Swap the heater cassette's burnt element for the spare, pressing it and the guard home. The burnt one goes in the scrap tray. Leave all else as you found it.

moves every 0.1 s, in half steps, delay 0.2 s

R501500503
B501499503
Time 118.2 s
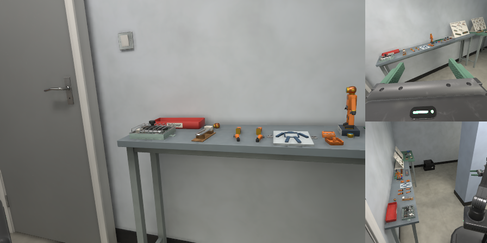C511 R446505304571507570569506428110e383434326

B503495509
R501498503 B507491518
B510486528
B513482537
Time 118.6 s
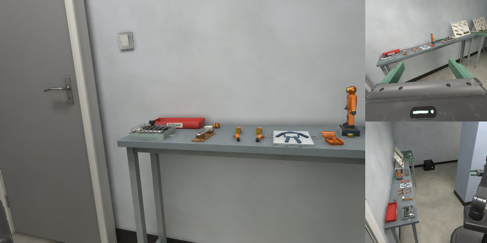C511 R448505305570507571571506430110e384434326

B516478545
B520474552
B523471559
B525468565
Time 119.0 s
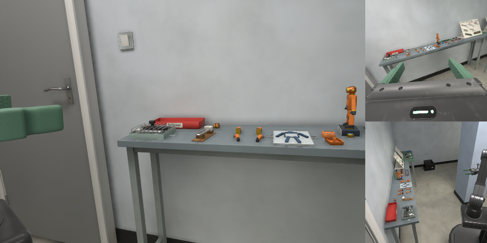C511 R465505314561507579579506439110e397434327

B527466571
B528464575
B530463578
B531462580
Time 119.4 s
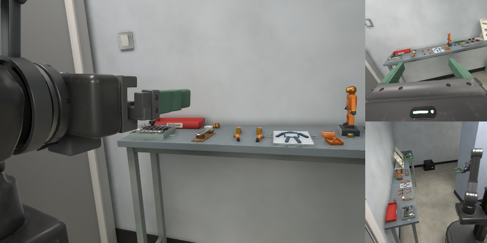C511 R490505335544507590589507456110e420434334

B531461581
B531461581
B531462579
B530463577
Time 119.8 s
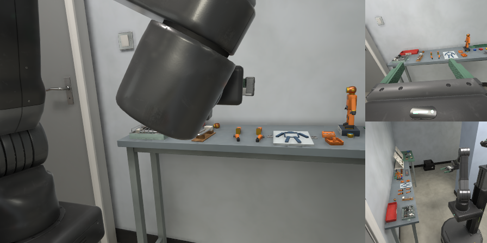C511 R514505366521507598598506479110e446434347

B528465574
B526467570
B524469564
B522472558
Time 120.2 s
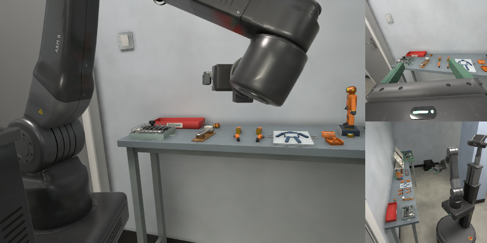C511 R529505399498507600600507502110e467434366

B519475551
B516479544
B513483535
B509487526
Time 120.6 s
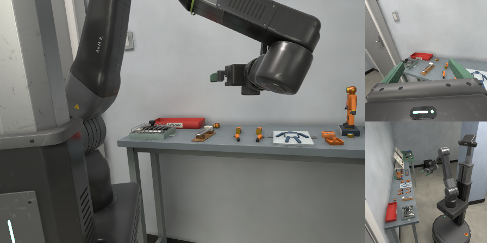C511 R535505426481507598598506519110e480434384

B506491517
B503496508
hold
hold
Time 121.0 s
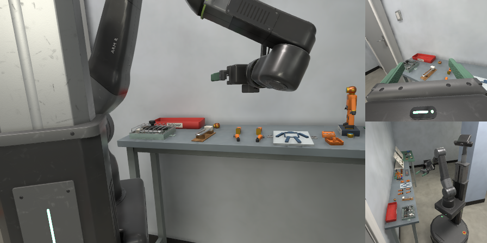C511 R536505437474507596596507526110e485433393

hold
hold
hold
hold
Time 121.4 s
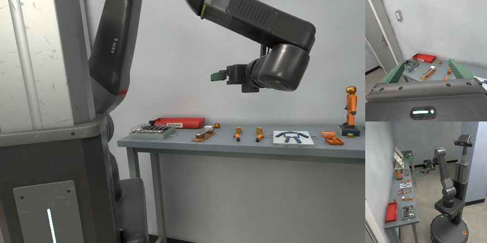C511 R536505437474507596596507525110e485434393

R484502512497500501460
R469504524493502501460
R448506543486502501460
R430510556481502501500
R415514566478502502460
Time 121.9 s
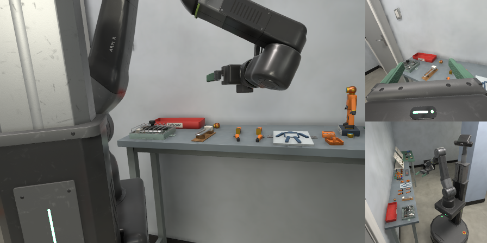C511 R531506440475510596597508524108e483432394

R410518572477504501476
R407522573477504501500
R407524573476504499500
R408526571477504497500
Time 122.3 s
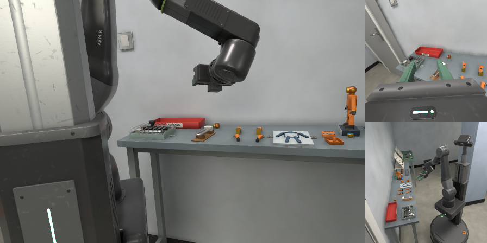C511 R513509455477525594597513520052e465426400

R408528571478504495500
R410530572479506493500
R410530572480506491500
R411532570481506492500
